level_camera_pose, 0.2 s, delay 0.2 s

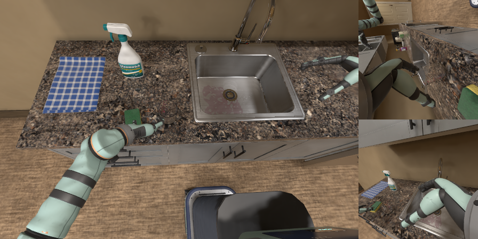R 343 309 258, -78 62 -8, -8 2 100, 81, tips 13 -10 103, 18 89 104, 3 90 105. L -91 544 246, -3 66 75, -100 2 -6, 81, tips 12 8 104, 18 -84 106, 3 -87 105. Camera 673, 4 90 43, 100 -4 0
R586577314422562492492502600081t500500500i500500500m500500500 L477636312497566575400502494081t500500500i500500500m500500500

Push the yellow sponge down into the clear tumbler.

R586577314422562493492502600081 L462643308488579560402500480078t500499501i500498499m500501500
